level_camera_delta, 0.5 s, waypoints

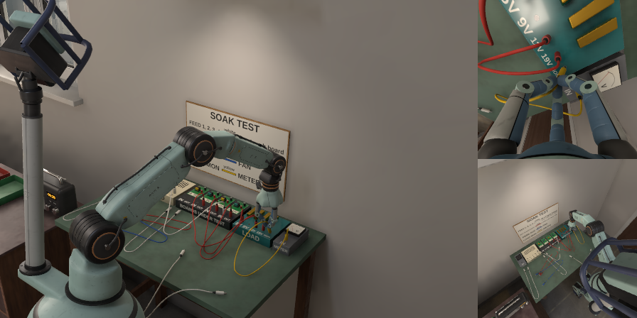R 141 1038 1548, 1 100 0, 100 -1 -9, 1, tips 0 -8 147, 8 4 146, -8 5 146. Base. Camera 1131, 1 45 89, 100 -3 0

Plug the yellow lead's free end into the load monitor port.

R507503508500500500499t500501499i493497496m503498499 B500500500
